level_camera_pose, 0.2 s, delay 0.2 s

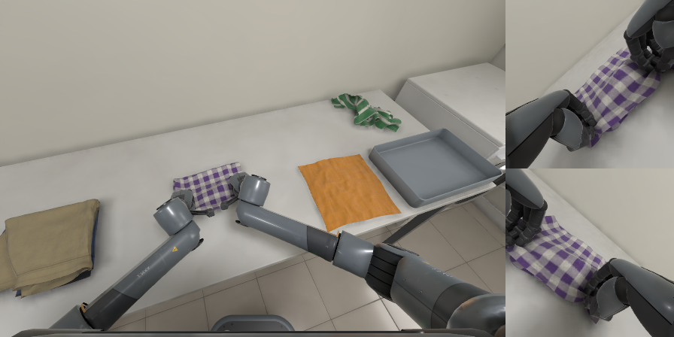R -52 688 422, -2 100 4, -37 -4 93, 0, tips 17 44 120, 24 58 124, 6 58 124, -13 55 121. L -214 688 358, -2 100 3, 27 3 -96, 0, tips 17 -44 121, 24 -57 124, 6 -56 124, -13 -54 121. Base. Head 0 52. Camera 1504, 0 78 62, 100 0 0
R487672355498600504463496593000t500500500i500500500m500500500r500500500 L447672340498600503527503404000t500500500i500500500m500500500r500500500 B500500500 E500500

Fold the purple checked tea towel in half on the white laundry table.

R488672355499600503464497593000t503519491i499486494m500492497r500499500 L447672339497600502527503404000t503481491i499515494m500507497r500501500 E499500
